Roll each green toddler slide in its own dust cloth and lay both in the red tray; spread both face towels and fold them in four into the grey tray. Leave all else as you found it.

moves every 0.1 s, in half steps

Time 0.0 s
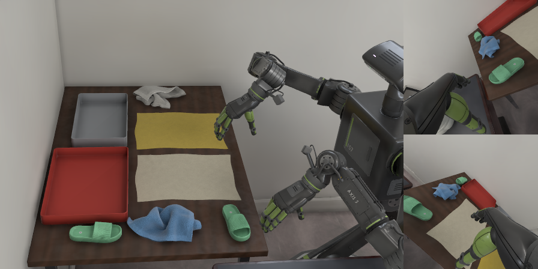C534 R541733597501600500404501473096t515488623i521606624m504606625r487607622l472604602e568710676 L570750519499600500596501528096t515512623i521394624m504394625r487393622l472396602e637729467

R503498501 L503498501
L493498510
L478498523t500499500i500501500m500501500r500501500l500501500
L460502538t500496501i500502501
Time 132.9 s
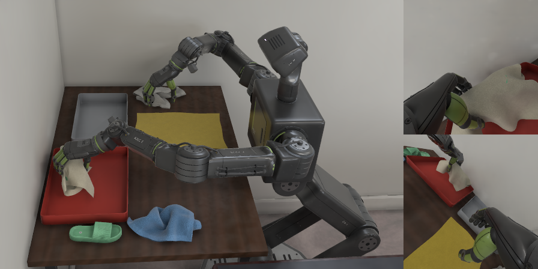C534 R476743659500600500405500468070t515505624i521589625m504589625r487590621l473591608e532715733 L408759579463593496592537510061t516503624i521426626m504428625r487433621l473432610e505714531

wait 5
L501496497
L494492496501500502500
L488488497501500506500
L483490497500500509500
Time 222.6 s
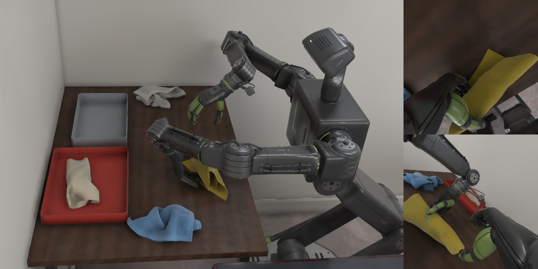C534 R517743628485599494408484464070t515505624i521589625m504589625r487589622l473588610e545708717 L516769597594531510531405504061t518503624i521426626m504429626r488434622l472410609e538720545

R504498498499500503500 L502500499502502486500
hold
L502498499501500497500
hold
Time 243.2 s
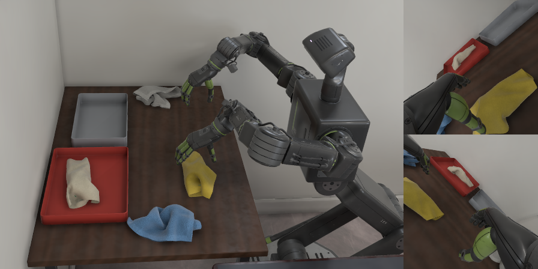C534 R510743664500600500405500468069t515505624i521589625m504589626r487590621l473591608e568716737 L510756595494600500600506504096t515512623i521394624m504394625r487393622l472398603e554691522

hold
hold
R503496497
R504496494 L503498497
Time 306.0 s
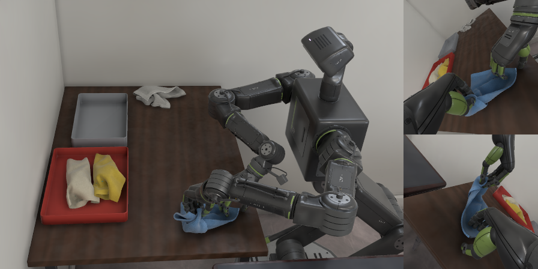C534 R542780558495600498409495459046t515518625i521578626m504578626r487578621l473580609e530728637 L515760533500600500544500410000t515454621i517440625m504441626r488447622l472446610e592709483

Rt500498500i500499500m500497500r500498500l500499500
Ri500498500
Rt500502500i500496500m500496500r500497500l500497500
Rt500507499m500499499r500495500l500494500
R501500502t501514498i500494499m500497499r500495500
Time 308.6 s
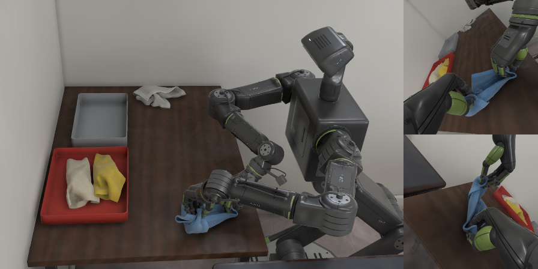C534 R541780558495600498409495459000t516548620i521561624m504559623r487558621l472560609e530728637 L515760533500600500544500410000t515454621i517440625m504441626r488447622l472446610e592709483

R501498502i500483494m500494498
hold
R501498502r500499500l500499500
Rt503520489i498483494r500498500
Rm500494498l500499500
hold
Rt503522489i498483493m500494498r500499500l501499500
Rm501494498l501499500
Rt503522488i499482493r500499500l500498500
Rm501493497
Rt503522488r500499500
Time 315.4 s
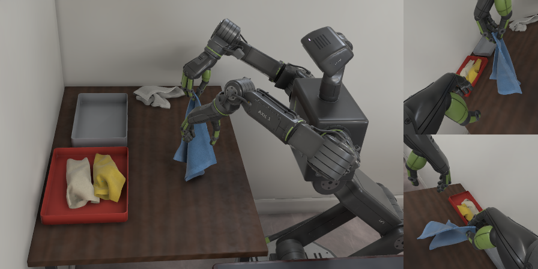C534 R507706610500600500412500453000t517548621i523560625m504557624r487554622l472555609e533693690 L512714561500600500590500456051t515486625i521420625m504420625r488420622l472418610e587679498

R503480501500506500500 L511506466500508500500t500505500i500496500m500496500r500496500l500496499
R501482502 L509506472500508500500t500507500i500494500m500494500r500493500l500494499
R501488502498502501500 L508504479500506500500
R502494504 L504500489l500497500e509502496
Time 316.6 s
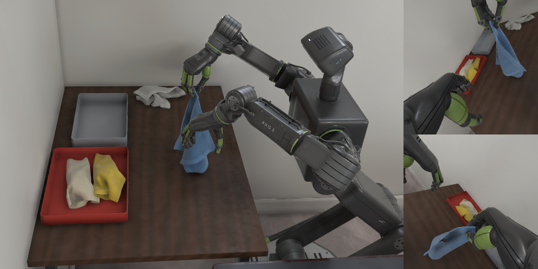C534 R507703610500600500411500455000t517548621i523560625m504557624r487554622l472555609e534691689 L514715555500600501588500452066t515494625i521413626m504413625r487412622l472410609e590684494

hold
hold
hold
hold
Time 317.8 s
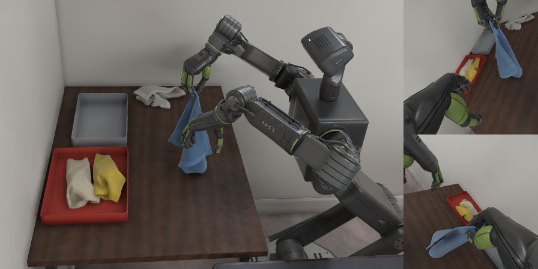C534 R507703610500600500411500455000t517548621i523560625m504557624r487554622l472555609e534691689 L514715555500600501588500452066t515494625i521413626m504413625r487412622l472410609e590684494

hold
hold
hold
hold
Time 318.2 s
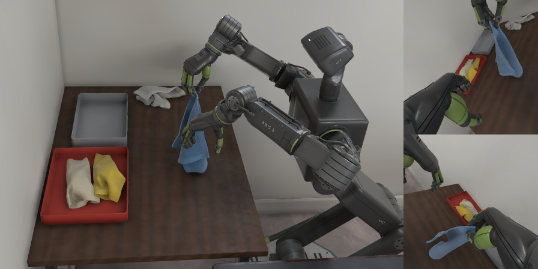C534 R507703610500600500411500455000t517548621i523560625m504557624r487554622l472555609e534691689 L514715555500600501588500452066t515494625i521413626m504413625r487412622l472410609e590684494

hold
hold
hold
hold
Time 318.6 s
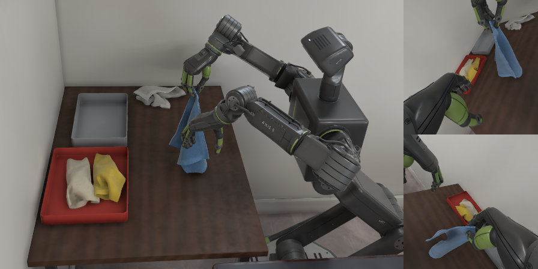C534 R507703610500600500411500455000t517548621i523560625m504557624r487554622l472555609e534691689 L514715555500600501588500452066t515494625i521413626m504413625r487412622l472410609e590684494

hold
hold
hold
hold
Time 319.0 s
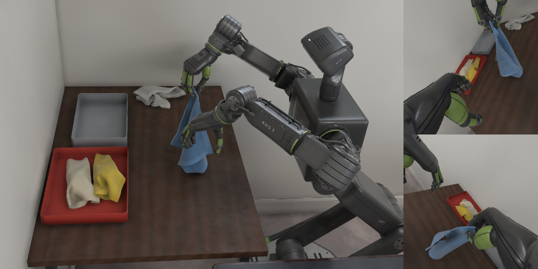C534 R507703610500600500411500455000t517548621i523560625m504557624r487554622l472555609e534691689 L514715555500600501588500452066t515494625i521413626m504413625r487412622l472410609e590684494

hold
hold
hold
hold
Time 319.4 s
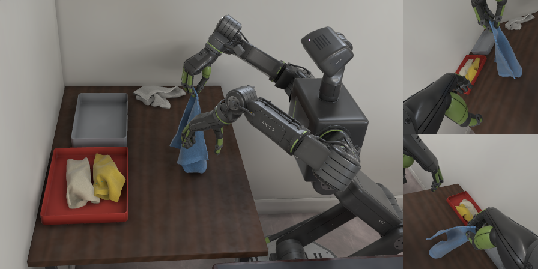C534 R507703610500600500411500455000t517548621i523560625m504557624r487554622l472555609e534691689 L514715555500600501588500452066t515494625i521413626m504413625r487412622l472410609e590684494

hold
hold
hold
hold
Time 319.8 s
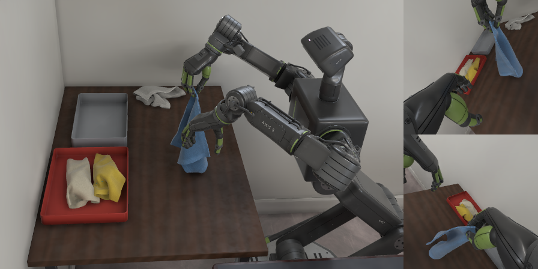C534 R507703610500600500411500455000t517548621i523560625m504557624r487554622l472555609e534691689 L514715555500600501588500452066t515494625i521413626m504413625r487412622l472410609e590684494

hold
hold
hold
hold
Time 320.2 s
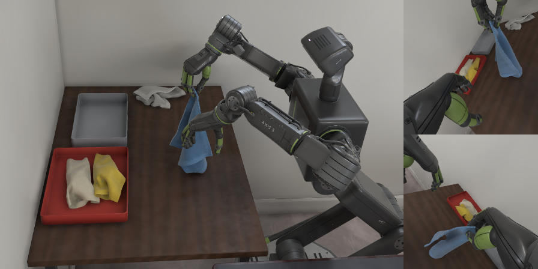C534 R507703610500600500411500455000t517548621i523560625m504557624r487554622l472555609e534691689 L514715555500600501588500452066t515494625i521413626m504413625r487412622l472410609e590684494

hold
hold
hold
hold
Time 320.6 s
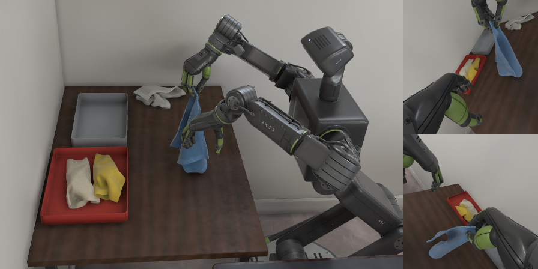C534 R507703610500600500411500455000t517548621i523560625m504557624r487554622l472555609e534691689 L514715555500600501588500452066t515494625i521413626m504413625r487412622l472410609e590684494

hold
hold
hold
hold
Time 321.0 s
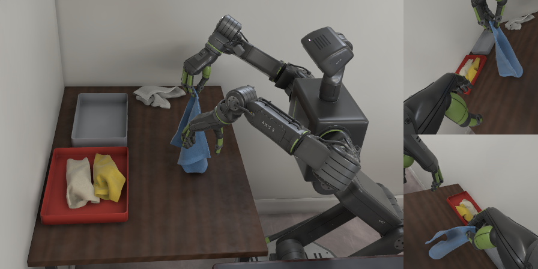C534 R507703610500600500411500455000t517548621i523560625m504557624r487554622l472555609e534691689 L514715555500600501588500452066t515494625i521413626m504413625r487412622l472410609e590684494

hold
hold
hold
hold
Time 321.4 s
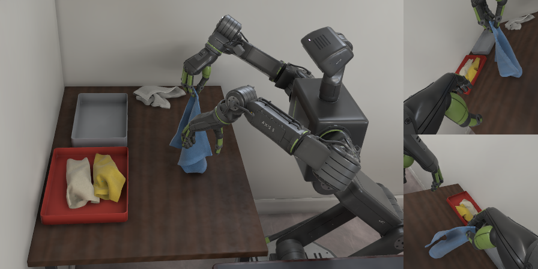C534 R507703610500600500411500455000t517548621i523560625m504557624r487554622l472555609e534691689 L514715555500600501588500452066t515494625i521413626m504413625r487412622l472410609e590684494

hold
hold
hold
hold
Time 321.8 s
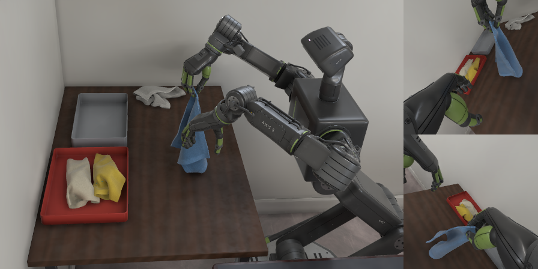C534 R507703610500600500411500455000t517548621i523560625m504557624r487554622l472555609e534691689 L514715555500600501588500452066t515494625i521413626m504413625r487412622l472410609e590684494

hold
hold
hold
hold
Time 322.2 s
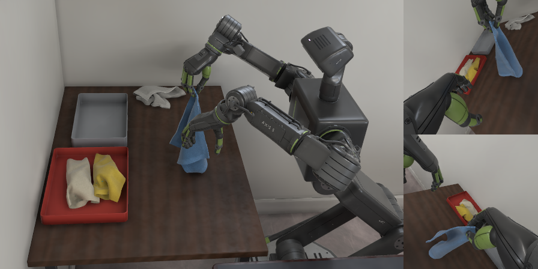C534 R507703610500600500411500455000t517548621i523560625m504557624r487554622l472555609e534691689 L514715555500600501588500452066t515494625i521413626m504413625r487412622l472410609e590684494

hold
hold
hold
hold
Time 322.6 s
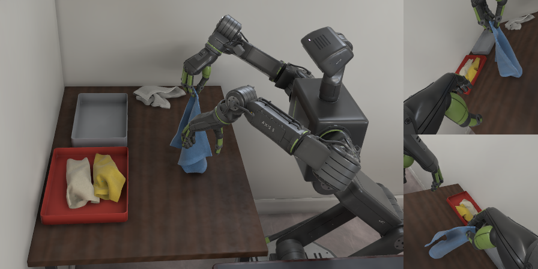C534 R507703610500600500411500455000t517548621i523560625m504557624r487554622l472555609e534691689 L514715555500600501588500452066t515494625i521413626m504413625r487412622l472410609e590684494

hold
hold
hold
hold
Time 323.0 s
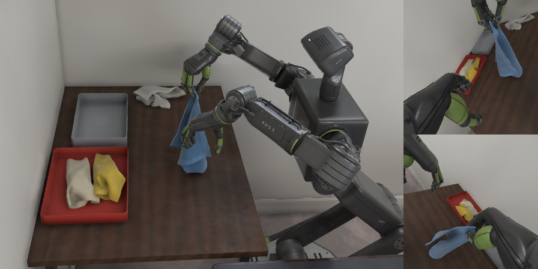C534 R507703610500600500411500455000t517548621i523560625m504557624r487554622l472555609e534691689 L514715555500600501588500452066t515494625i521413626m504413625r487412622l472410609e590684494

hold
hold
hold
hold
hold
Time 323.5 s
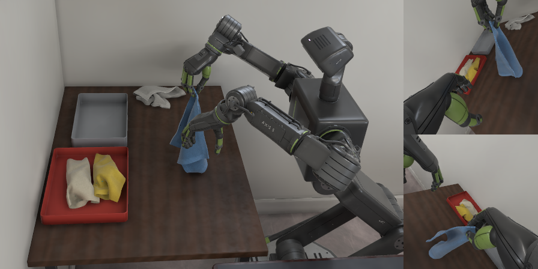C534 R507703610500600500411500455000t517548621i523560625m504557624r487554622l472555609e534691689 L514715555500600501588500452066t515494625i521413626m504413625r487412622l472410609e590684494

hold
hold
hold
hold
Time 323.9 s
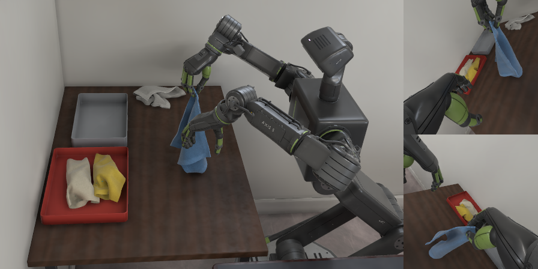C534 R507703610500600500411500455000t517548621i523560625m504557624r487554622l472555609e534691689 L514715555500600501588500452066t515494625i521413626m504413625r487412622l472410609e590684494

hold
hold
hold
hold
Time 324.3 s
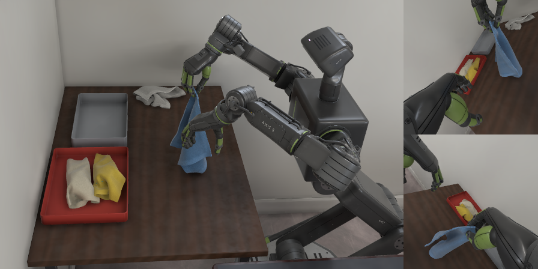C534 R507703610500600500411500455000t517548621i523560625m504557624r487554622l472555609e534691689 L514715555500600501588500452066t515494625i521413626m504413625r487412622l472410609e590684494

hold
hold
hold
hold
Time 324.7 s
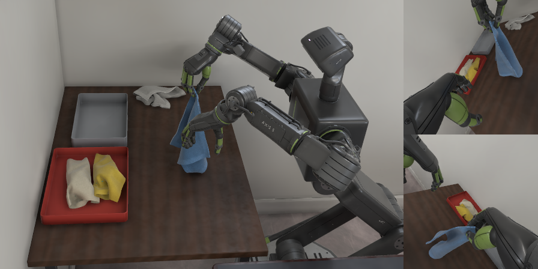C534 R507703610500600500411500455000t517548621i523560625m504557624r487554622l472555609e534691689 L514715555500600501588500452066t515494625i521413626m504413625r487412622l472410609e590684494

hold
hold
hold
hold
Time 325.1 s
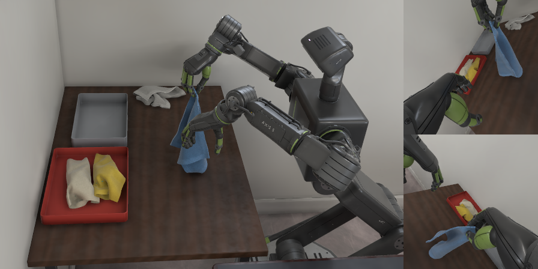C534 R507703610500600500411500455000t517548621i523560625m504557624r487554622l472555609e534691689 L514715555500600501588500452066t515494625i521413626m504413625r487412622l472410609e590684494

hold
hold
hold
hold
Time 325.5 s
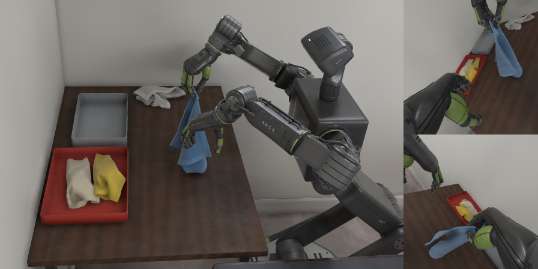C534 R507703610500600500411500455000t517548621i523560625m504557624r487554622l472555609e534691689 L514715555500600501588500452066t515494625i521413626m504413625r487412622l472410609e590684494

hold
hold
hold
hold
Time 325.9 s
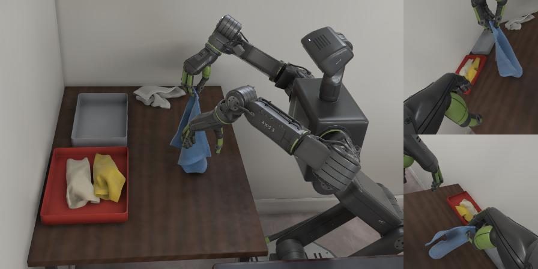C534 R507703610500600500411500455000t517548621i523560625m504557624r487554622l472555609e534691689 L514715555500600501588500452066t515494625i521413626m504413625r487412622l472410609e590684494

hold
hold
hold
hold
hold
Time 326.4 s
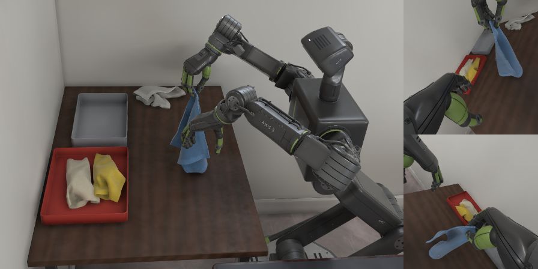C534 R507703610500600500411500455000t517548621i523560625m504557624r487554622l472555609e534691689 L514715555500600501588500452066t515494625i521413626m504413625r487412622l472410609e590684494

hold
hold
hold
hold
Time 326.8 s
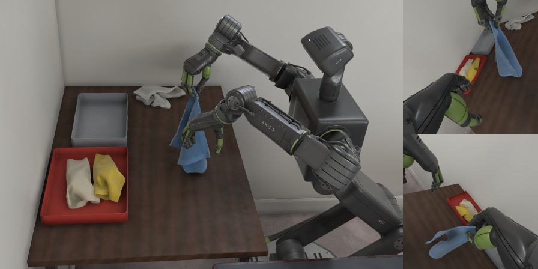C534 R507703610500600500411500455000t517548621i523560625m504557624r487554622l472555609e534691689 L514715555500600501588500452066t515494625i521413626m504413625r487412622l472410609e590684494

hold
hold
hold
hold
hold
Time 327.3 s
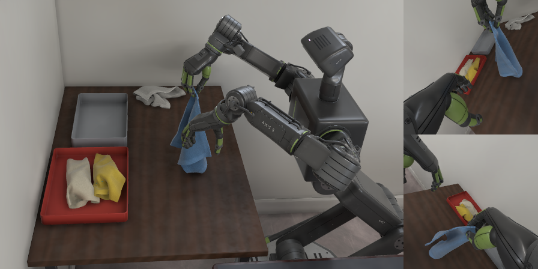C534 R507703610500600500411500455000t517548621i523560625m504557624r487554622l472555609e534691689 L514715555500600501588500452066t515494625i521413626m504413625r487412622l472410609e590684494

hold
hold
hold
hold
hold
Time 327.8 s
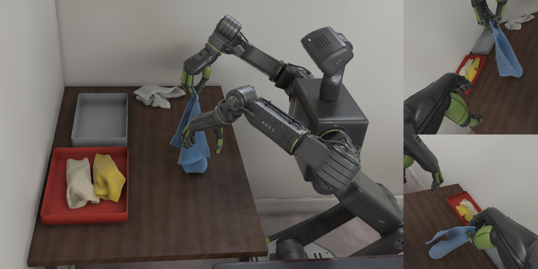C534 R507703610500600500411500455000t517548621i523560625m504557624r487554622l472555609e534691689 L514715555500600501588500452066t515494625i521413626m504413625r487412622l472410609e590684494

hold
hold
hold
hold
hold
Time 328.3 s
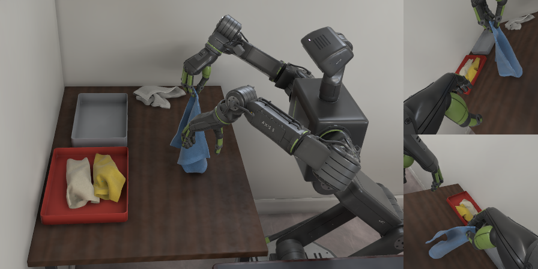C534 R507703610500600500411500455000t517548621i523560625m504557624r487554622l472555609e534691689 L514715555500600501588500452066t515494625i521413626m504413625r487412622l472410609e590684494

hold
hold
hold
hold
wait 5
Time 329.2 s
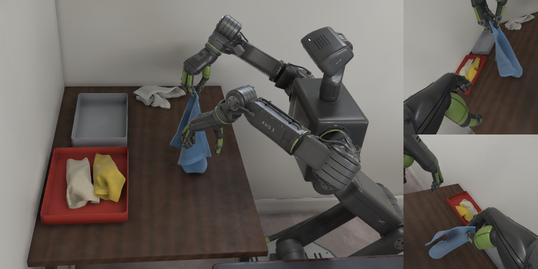C534 R507703610500600500411500455000t517548621i523560625m504557624r487554622l472555609e534691689 L514715555500600501588500452066t515494625i521413626m504413625r487412622l472410609e590684494

hold
hold
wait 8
R502498504500504500500 L501502502502496499500t501499500i500501500m500501500r500501500
R500498504500508500500 L500508500505492497500t501494500i500503500m500502500r500502500l500501500
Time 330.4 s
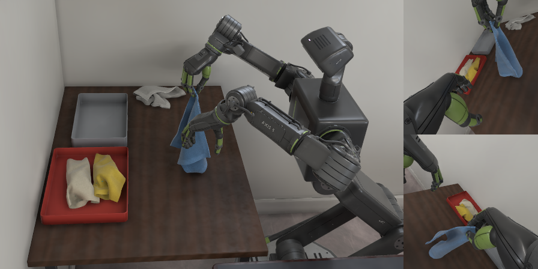C534 R507703610500600500410500456000t517548621i523560625m504557624r487554622l472555609e534691688 L514715555501600501588500453065t515494625i521413626m504413625r487412622l472410609e590684494

R498498505500512500500 L498512501508490498500t500498500i500501500m500501500
R496498506500514500500 L498516501511486499500t500493500i500504500m500503500r500502500l500502500
R496496506501516502500 L498518501512484497500t500501500i500500499m500501500l500501500
R496496506501516502500 L496518502514484496500t500501500i500500499r500502500l500501500
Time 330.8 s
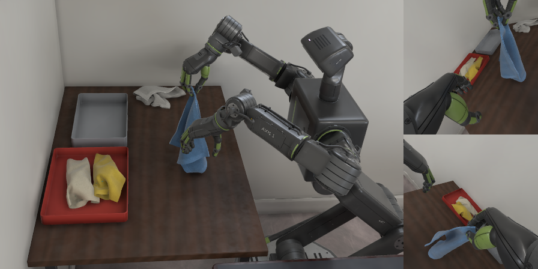C534 R506703611500600500407500464000t517548621i523560625m504557624r487554622l472555609e534689688 L513719555501600508592502460058t515488625i521416625m504415625r488414622l472412609e591686492

R496498506500516500500 L497518503514484496500i500499500
R496500506500516500500e505484497 L497516503512484497500t500500499i500502501l500501500
R498498505500516500500 L497516503512484497500t500495500i500504501m500502500l500501500
R498496505500516500500e511480499 L498516505513486499500t500498500i500502500r500502500l500502500
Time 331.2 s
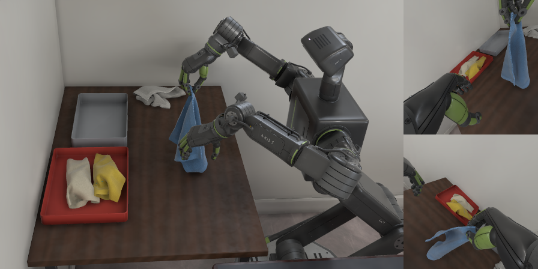C534 R504703612500600500403500477000t517548621i523560625m504558624r487554622l472555609e535686687 L512723556503598519596502474057t515489624i521417626m504416625r488416622l472414609e591688491

R496498506500516500500 L498518505514486498500t500495500i500503500m500502500
R496496506498516501500e512480497 L498516505514484496500t499500500i500501500m501500500r500502500l500502500
R495498504500516500500 L497516508512484497500t500501500m500502500
R496498506500516500500e511480495 L497516508512484497500t500501500m500501500r500502500l500501500
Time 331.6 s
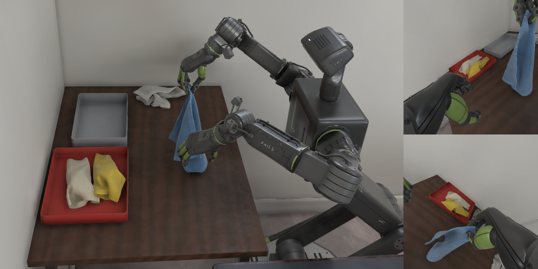C534 R503703612500600500401500489000t517548621i523560625m504558624r487554622l472555609e537682686 L511727557502596529599502485053t515487624i521420626m504417625r488418622l472416609e592690489

R496500506500516500500 L497516508512484497500m500502500l500501500
R495498504498516501500e511480495 L499516507512484497500m500501500r500502500l500501500
R497498503500516500500 L499516507513484499500t500495500i500503500m500501500l500501500
R497496503500516500500e511480491 L499516507513484499500t501500500i500500499l500501500
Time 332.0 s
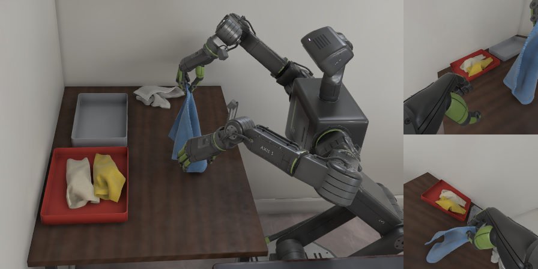C534 R502703613500600500400500502000t517548621i523560625m504558624r487554622l472555609e540678685 L510731559500592538600501497051t515486624i521420626m504419625r488420622l472418609e592692489

R497498503500516500500 L499516507513484499500t500494500i500503500m500502500
R495496504501518502500e513480490 L500514509513484500500t500501500i500501500m500501500r500501500l500501500e500520491
R495498504500518500500e517476488 L501512511512484503500t500496500i500503500m500501500
R496498502500518500500e516476486 L501512511511484504500t499500500i500501500r500502500l500501500
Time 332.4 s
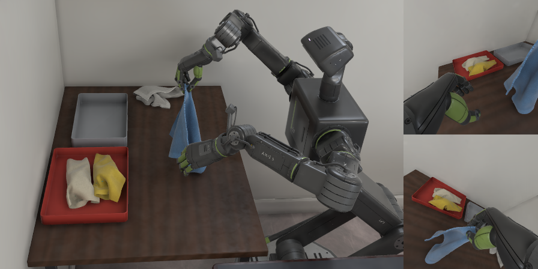C534 R500703613500600500401500515000t516548621i523559625m504558624r487554622l472555609e542674682 L509735561494588547600501510047t515483624i521423625m504420625r488420622l472419609e592695487

R497498503500518500500 L501512513511484504500t500501500m500502500l500501500
R495498504500518500500 L500512513512484503500t500500499m500501500l500502500
R493498503500518500500e512484483 L500512513512484503500t500501500m500502500l500501500
R495498503501520502500e518476483 L500512515511484504500t500499500m500501500r500501500l500501500
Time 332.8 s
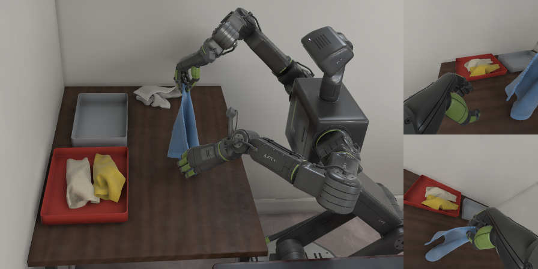C534 R499703613500600501404500528000t516548621i523559625m504558624r487554622l472555609e544670679 L508738563486583554598502522046t515483624i521423625m504422625r488422622l472420609e592696487

R497498503499520503500 L501512517511484504500t500495500i500503500m500501500
R497498503498518501500e511486482 L502512519512484503500t501500500i500501500r500501500l500501500
R495498504500518500500 L500512520512482503500t500496500i500502500m500502500
R495496503500518500500 L498514521511482504500t500501500m500501500r500501500l500501500
